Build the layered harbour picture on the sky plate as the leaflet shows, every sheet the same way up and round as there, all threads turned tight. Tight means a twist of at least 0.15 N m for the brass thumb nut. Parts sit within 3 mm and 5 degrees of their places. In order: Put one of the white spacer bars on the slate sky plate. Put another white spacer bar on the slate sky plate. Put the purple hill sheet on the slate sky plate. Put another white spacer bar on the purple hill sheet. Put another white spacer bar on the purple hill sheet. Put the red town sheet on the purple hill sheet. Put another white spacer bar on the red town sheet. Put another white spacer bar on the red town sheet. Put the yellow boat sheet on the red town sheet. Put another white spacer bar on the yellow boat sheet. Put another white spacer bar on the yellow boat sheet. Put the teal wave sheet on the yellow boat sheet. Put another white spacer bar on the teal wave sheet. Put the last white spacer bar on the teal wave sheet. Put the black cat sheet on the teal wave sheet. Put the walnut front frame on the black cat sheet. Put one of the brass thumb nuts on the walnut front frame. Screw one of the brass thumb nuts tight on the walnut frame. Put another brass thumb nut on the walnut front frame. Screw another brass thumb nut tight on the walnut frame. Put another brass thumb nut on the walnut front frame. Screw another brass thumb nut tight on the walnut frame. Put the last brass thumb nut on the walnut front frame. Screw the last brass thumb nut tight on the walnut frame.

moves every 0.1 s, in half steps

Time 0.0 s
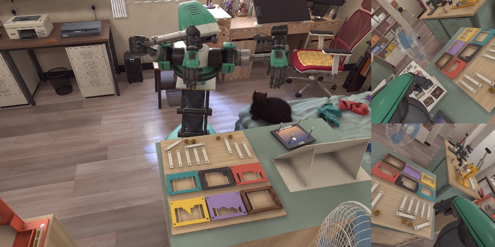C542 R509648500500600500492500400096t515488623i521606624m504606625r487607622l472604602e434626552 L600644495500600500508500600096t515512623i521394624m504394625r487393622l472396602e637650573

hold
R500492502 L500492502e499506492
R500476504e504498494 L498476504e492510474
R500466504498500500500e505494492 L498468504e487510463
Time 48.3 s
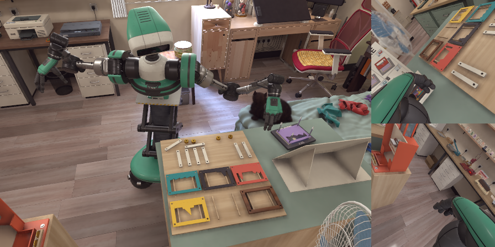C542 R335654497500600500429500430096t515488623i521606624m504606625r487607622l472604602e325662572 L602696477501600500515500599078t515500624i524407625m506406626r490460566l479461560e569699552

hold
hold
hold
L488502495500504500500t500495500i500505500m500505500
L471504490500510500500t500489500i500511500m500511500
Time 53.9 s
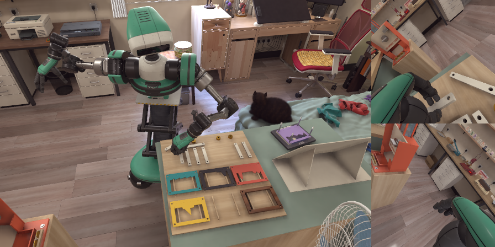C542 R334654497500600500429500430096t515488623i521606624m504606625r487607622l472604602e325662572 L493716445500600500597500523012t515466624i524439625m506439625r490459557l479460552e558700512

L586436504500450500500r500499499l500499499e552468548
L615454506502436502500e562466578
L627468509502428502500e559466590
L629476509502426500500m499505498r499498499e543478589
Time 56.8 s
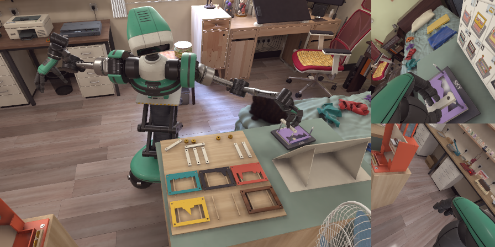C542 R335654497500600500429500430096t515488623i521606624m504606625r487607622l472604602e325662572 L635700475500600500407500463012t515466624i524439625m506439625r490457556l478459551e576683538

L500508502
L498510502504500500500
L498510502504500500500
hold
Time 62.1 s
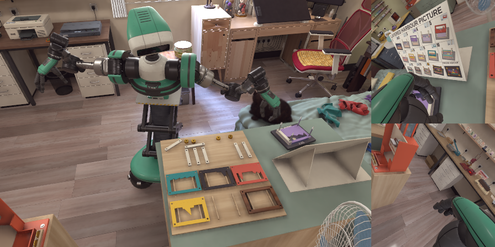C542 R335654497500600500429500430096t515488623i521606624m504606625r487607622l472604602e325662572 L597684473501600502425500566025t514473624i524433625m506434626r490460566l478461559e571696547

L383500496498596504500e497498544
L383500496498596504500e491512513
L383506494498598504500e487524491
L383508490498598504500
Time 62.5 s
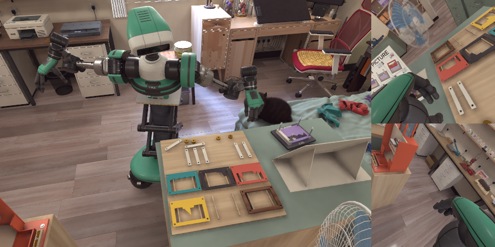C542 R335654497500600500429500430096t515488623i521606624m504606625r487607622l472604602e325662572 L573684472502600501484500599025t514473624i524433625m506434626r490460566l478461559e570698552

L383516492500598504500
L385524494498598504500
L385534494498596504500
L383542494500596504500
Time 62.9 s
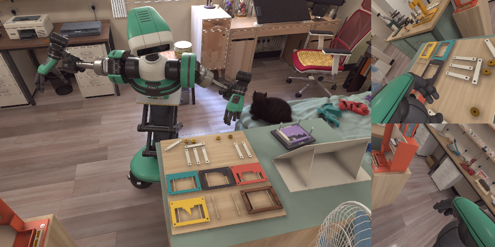C542 R335654497500600500429500430096t515488623i521606624m504606625r487607622l472604602e325662572 L550689471501600500551499586025t514473624i524433625m506434626r490460566l478461559e569699548

L383546492500596502500
L383548492498596502500
L383548492500596504500
L387548494500592504500e526434444
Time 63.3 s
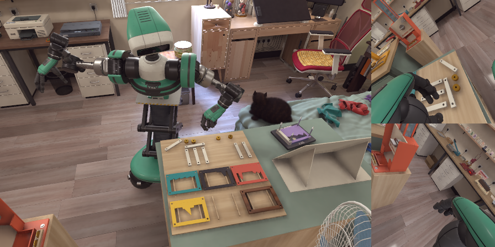C542 R335654497500600500429500430096t515488623i521606624m504606625r487607622l472604602e325662572 L525698469502600500594498534025t514473624i524433625m506434626r490460566l478461559e572693541

L405542495500578504500
L424536497500562504500e506452441
L436530497500554504500e483500433
L427532495500560504500e456546415
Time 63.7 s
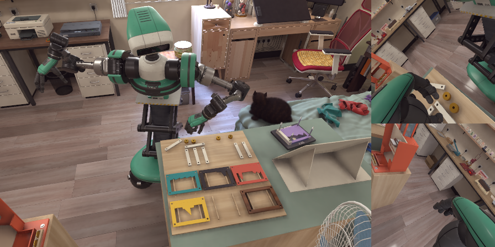C542 R335654497500600500429500430096t515488623i521606624m504606625r487607622l472604602e325662572 L509706469501600501599499486025t514473624i524433625m506434626r490460566l478461559e574683528

L407540493500576502500
L395544492498584502500e410554386
L401542495498578500500e423516403
L428538499498558500500e449490431
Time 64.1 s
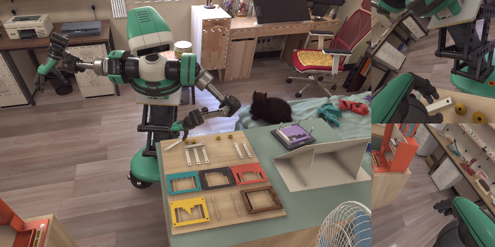C542 R335654496500600500429500430096t515488623i521606624m504606625r487607622l472604602e325662572 L489715467500600501577500436025t514473624i524433625m506434626r490460566l478461559e558693506

L462534501498532500500e477488466
L486530501500512502500e493496490
hold
L500504500
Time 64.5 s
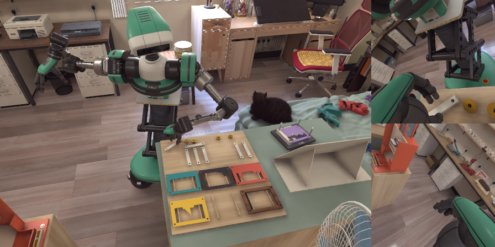C542 R335654497500600500429500430096t515488623i521606624m504606625r487607622l472604602e325662572 L484721467500600501566501425025t514473624i524433625m506434626r490460566l478461559e554692501

hold
hold
L500504500
L500512500
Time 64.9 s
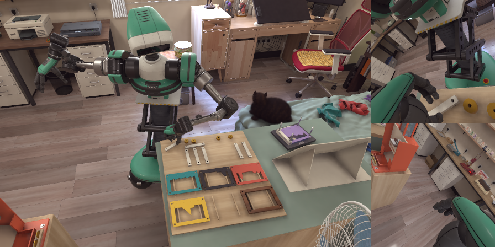C542 R335654497500600500429500430096t515488623i521606624m504606625r487607622l472604602e325662572 L484721467500600500566501425025t514473624i524433625m506434626r490460566l478461559e554692501

L500518500
L498518502
L500518502
L500514500
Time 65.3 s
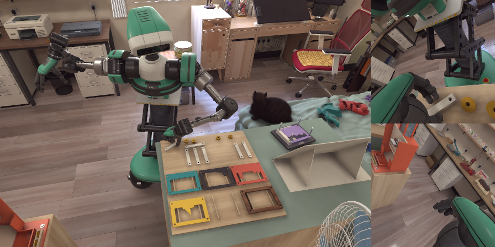C542 R335654497500600500429500430096t515488623i521606624m504606625r487607622l472604602e325662572 L484725467500600501566501425025t514473624i524433625m506434626r490460566l478461559e554693502

L500508500
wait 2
Lt500499500
Lt500497500i500502500m500503500
L500502500500500500500t500495500i500505500m500506500
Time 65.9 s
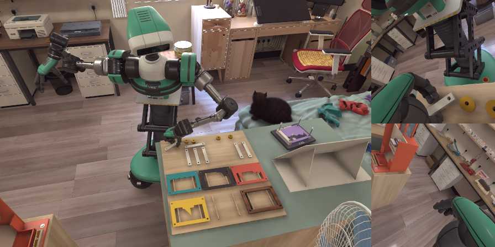C542 R335654497500600500429500430096t515488623i521606624m504606625r487607622l472604602e325662572 L484726467500600500566500425024t515473624i524434625m506434626r490460566l478461559e554693502

hold
Lt500494500i500505500m500505500
Lt500494500i500504500
Lt500497499i500501500m500501499
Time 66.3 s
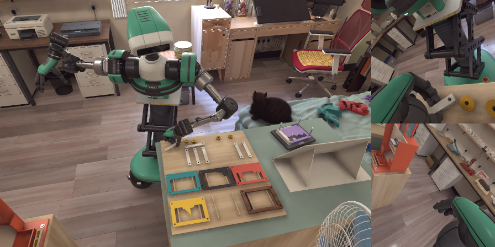C542 R335654497500600500429500430096t515488623i521606624m504606625r487607622l472604602e325662572 L484726467500600500566500425015t515471625i524440625m506441626r490460566l478461559e554693502

Lt501492498i500502499m500504498r500500499
Lt501488497i499504499m500505498r500500497l501500498
Lt501487496i499505498m500506498
Lr500500497l501499497
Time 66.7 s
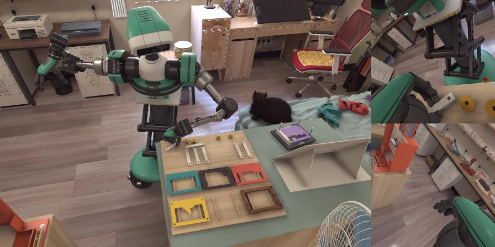C542 R335654497500600500429500430096t515488623i521606624m504606625r487607622l472604602e325662572 L484726467500600500566500425012t515468625i523441625m506442625r490460564l479461558e554693502

Lm500506498r500500497
Li499505499l501500498
Lr500500497l500500498
L500500500l500500498
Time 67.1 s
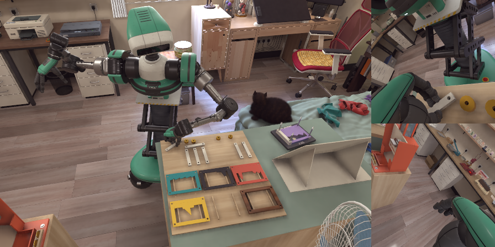C542 R335654497500600500429500430096t515488623i521606624m504606625r487607622l472604602e325662572 L484726467500600500566500425012t515468624i523441625m506442625r490460561l479460555e554693502

L500490500
L502472500500498500500r500499497l500499498
L514444503500490500500
L534428506500478500500
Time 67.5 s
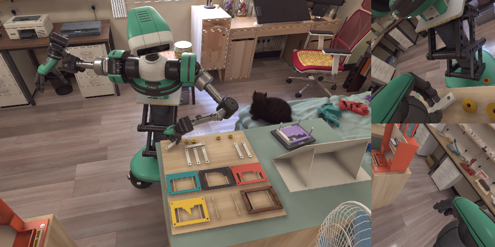C542 R335654497500600500429500430096t515488623i521606624m504606625r487607622l472604602e325662572 L484722467500600500567500426012t515468624i523441625m506442626r490459558l478460553e555692502

L571434509500454500500r500499498l500499498
L601452511502432500500
L605472512502428502500
L593484511500438502500t500489497r499499499
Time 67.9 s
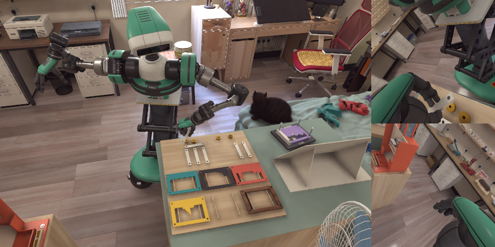C542 R335654497500600500429500430096t515488623i521606624m504606625r487607622l472604602e325662572 L503709469500600500592500461012t515468624i523441625m506442626r490458556l478458551e573678520

L581492510500444500500
L583492508502442500500e524326605
L591490507502438500500e498340604
L601488509500430500500e480372606
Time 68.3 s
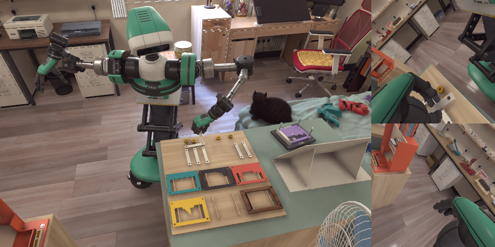C542 R334654497500600500429500430096t515488623i521606624m504606625r487607622l472604602e325662572 L520707471500600500600500502012t515468624i523441625m506442626r489458556l478458551e579645542

L613488512500422500500
L625486513500416500500
L631486515500412498500e465464599
L629488513500412498500e470490590
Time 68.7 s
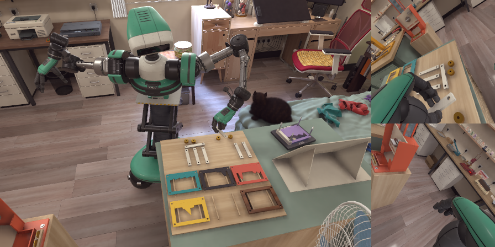C542 R335654497500600500429500430096t515488623i521606624m504606625r487607622l472604602e325662572 L545705474500600500582500558012t515468624i523441625m506442626r489458556l478458551e572629564

L629488513502412500500e476504578
L629488513502412500500e474494560
L629488513502412498500e473484542
L629488515502410498500e471464520
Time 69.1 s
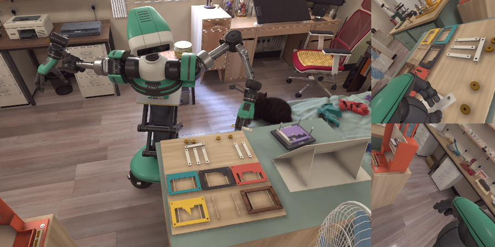C542 R335654497500600500429500430096t515488623i521606624m504606625r487607622l472604602e325662572 L569702477499600500538500592012t515468624i523441625m506442626r489458556l478458551e566629577

L629488513502410498500e470444494
L629486513502412498500m499507497r500499500e472436474
L629488513502412498500
L629488513502410498500
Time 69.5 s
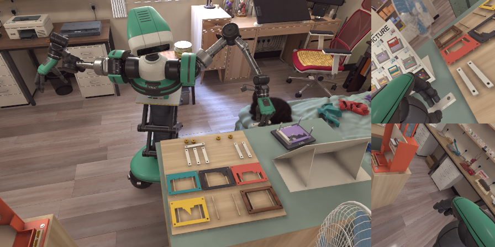C542 R335654497500600500429500430096t515488623i521606624m504606625r487607622l472604602e325662572 L599699481499600500467500594011t515468624i523441625m506442626r490457556l478458551e560617573

L629488513502410498500e472428396
L629488511502410498500e480448383
L629488511502410498500e489472378
L629488511502410498500e504498383
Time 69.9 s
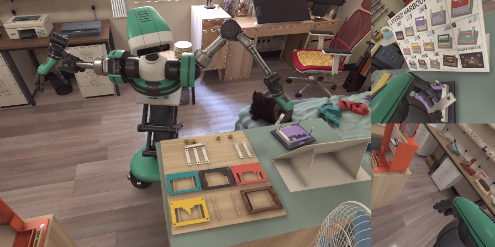C542 R334654497500600500429500430096t515488623i521606624m504606625r487607622l472604602e325662572 L623696483499600500422500562011t515468624i523441625m506442626r490457556l478458551e557606552

L629490513502410498500
L629492513502412500500
L619492511504418500500
L607498510504426500500
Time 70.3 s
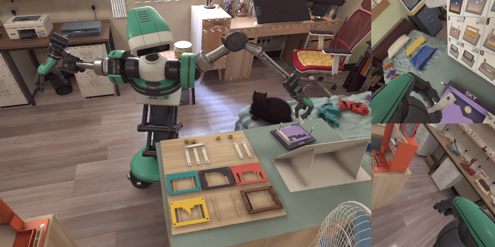C542 R335654497500600500429500430096t515488623i521606624m504606625r487607622l472604602e325662572 L652693486499600500400499497011t515468624i523441625m506442626r490457556l478458551e563615532

L585514508502440498500
L561530510502454498500
L535538508502474498500
L514534505500488500500
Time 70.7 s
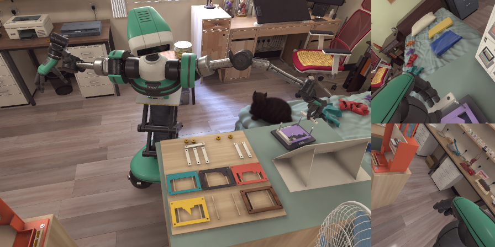C542 R335654497500600500429500430096t515488623i521606624m504606625r487607622l472604602e325662572 L666697487500600500406500465011t515468624i523441625m506442626r490457556l478458551e570633522

L502520502
hold
hold
hold
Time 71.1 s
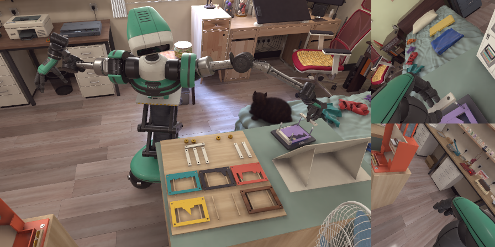C542 R335654497500600500429500430096t515488623i521606624m504606625r487607622l472604602e325662572 L666700487500600500407500463011t515468624i523441625m506442626r490457556l478458551e571635522

L500504500502504498500
L500508500504508498500
L500510500504510498500
L500510500504508500500e496498494
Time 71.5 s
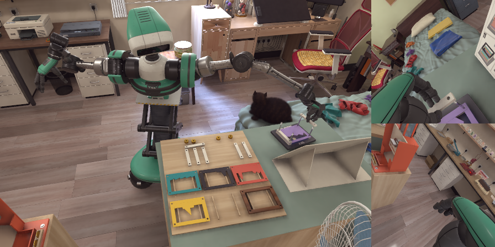C542 R335654497500600500429500430096t515488623i521606624m504606625r487607622l472604602e325662572 L666701487501600502405501468011t515468624i523441625m506442626r490457556l478458551e571634522

hold
hold
hold
hold
L500506500
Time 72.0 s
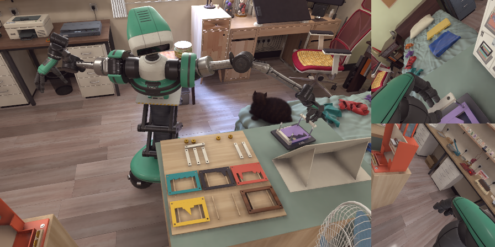C542 R335654497500600500429500430096t515488623i521606624m504606625r487607622l472604602e325662572 L666702487501600503405502469011t515468624i523441625m506442626r490457556l478458551e570634521

L500510498
L500512498
L500510500
hold
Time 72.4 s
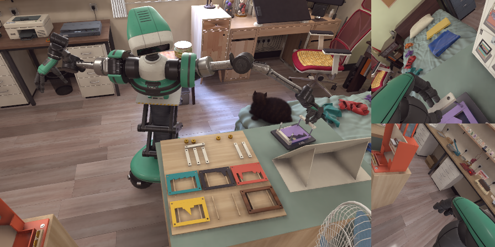C542 R335654497500600500429500430096t515488623i521606624m504606625r487607622l472604602e325662572 L666704487501600503405502469011t515468624i523441625m506442626r490457556l478458551e571635521

L500502500t500490498i500506498
hold
hold
L500500500
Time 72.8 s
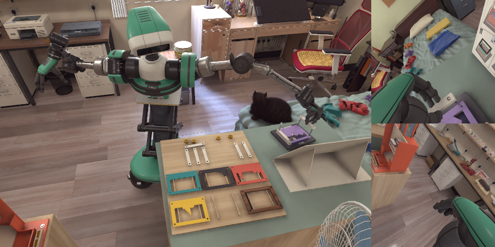C542 R335654497500600500429500430096t515488623i521606624m504606625r487607622l472604602e325662572 L666705487501600503405502469012t515469625i524442625m506442625r490457556l478458551e571635521

L500504500
L500520500
L500534500500498500500i499504498m500506497
L500544502t500490497m500505497
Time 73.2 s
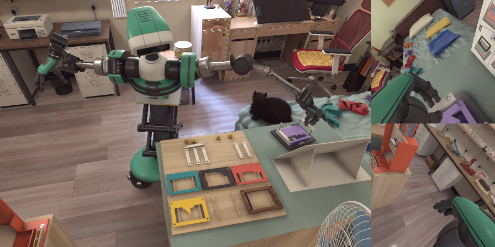C542 R335654497500600500429500430096t515488623i521606624m504606625r487607622l472604602e325662572 L666708487501600503405502469012t515469625i524442625m506442625r490457556l478458551e571637520

L500544502
L500544500t500489497m500506497
L500540500
L500530500t500488497
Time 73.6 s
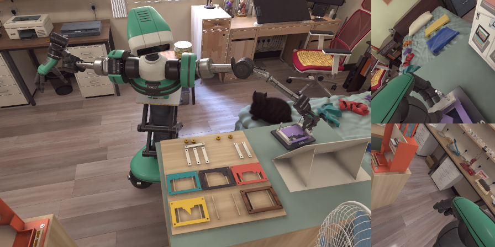C542 R335654497500600500429500430096t515488623i521606624m504606625r487607622l472604602e325662572 L666717487501600503405502468012t515469625i524442624m506442625r490457556l478458551e573642520

L500518500
hold
hold
hold
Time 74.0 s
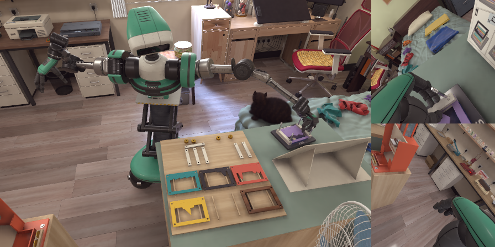C542 R334654497500600500429500430096t515488623i521606624m504606625r487607622l472604602e325662572 L666720487501600503405502468011t515468625i524441624m506442625r490457556l478458551e573643519

L500502500500500502500
L500504502500498506500
hold
hold
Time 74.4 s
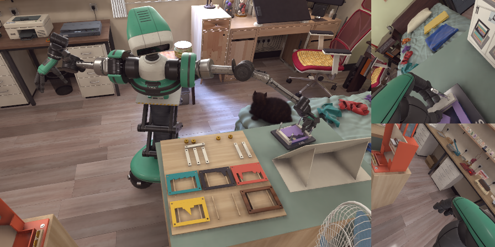C542 R334654497500600500429500430096t515488623i521606624m504606625r487607622l472604602e325662572 L666720487498600503405499468011t515468625i524441625m506442625r490457556l478458551e573645520

hold
Lt500494499i499503500m500503499
Lt500501500i500501500m500501500
L500502500i500499500m500499500
Lt500502500i500498500m500499500
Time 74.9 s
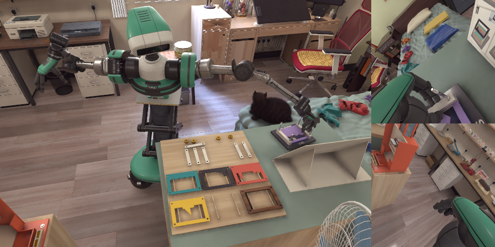C542 R334654497500600500429500430096t515488623i521606624m504606625r487607622l472604602e325662572 L666720487498600503405499468014t515469625i524441625m506441626r490457556l478458551e573645520

Lt500502500i500497500m500498500
Lt500503500i500497500m500497500
Lt500505500i500496500m500493500r500502504l500501503
Lt500505500m500494500r500501503
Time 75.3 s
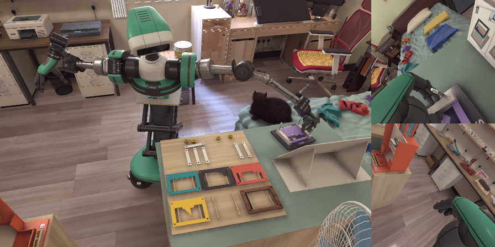C542 R335654497500600500429500430096t515488623i521606624m504606625r487607622l472604602e325662572 L666720487498600503405499468018t515470624i524437625m507437625r490457557l478459551e573645520

Lt500505500i500497500m500497500r500502507l501502506
Lr500500504l500501503
Lr500500504l500500503
L500500500t501502500r500500502l500500502
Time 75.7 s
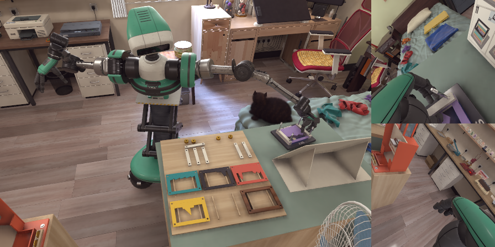C542 R335654497500600500429500430096t515488623i521606624m504606625r487607622l472604602e325662572 L666720487498600503405499468024t515474624i524434625m507434625r490459563l478460556e573645520

L500494500r500500502
L500482500
L500462500t500499500r500500501l501500501
L500440502t500498500r500501501e492468501
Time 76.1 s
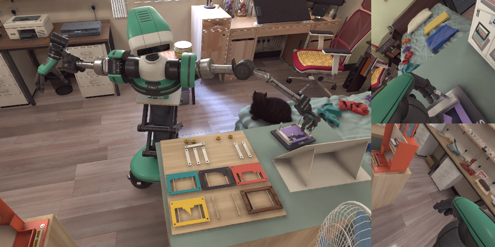C542 R335654497500600500429500430096t515488623i521606624m504606625r487607622l472604602e325662572 L666716487498600503405499468026t515475624i524434625m507434625r490459565l478460558e573643520

L498418498l501500501
L494398494500504500500r500501501
L475400482498514500500
L448420468498526498500
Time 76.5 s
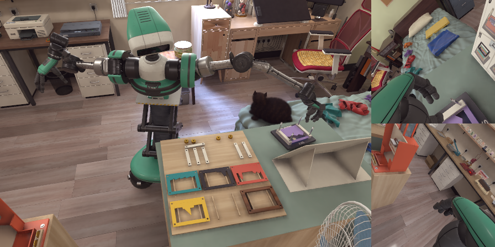C542 R335654497500600500429500430096t515488623i521606624m504606625r487607622l472604602e325662572 L664698485498600502404499472024t516473624i524434625m507434625r490460566l479460559e570632523

L425452455496538498500e456404523
L410484446496546498500
L412508446498546500500
L422518451500542500500
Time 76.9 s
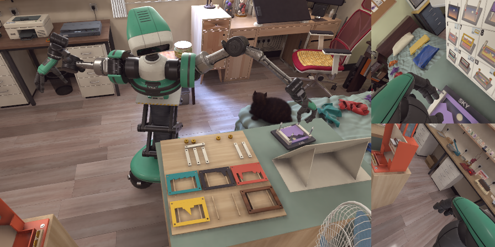C542 R334654497500600500429500430096t515488623i521606624m504606625r487607622l472604602e325662572 L647692475501600500400501501024t516473624i524434625m507434625r490460566l479460559e561615527

L443518462500532502500
L462514475498520502500
L479508485498512502500
hold
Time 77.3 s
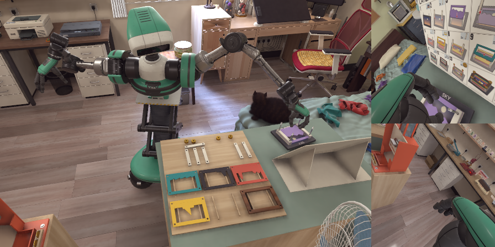C542 R335654497500600500429500430096t515488623i521606624m504606625r487607622l472604602e325662572 L638695470500600500402500518024t516473624i524434625m507434625r490460566l479460559e559612529

hold
hold
L490500495500504500500t499506500i500493500m500493500e501498508
L477500486500510500500t499512500i500488500m500488500e501496514
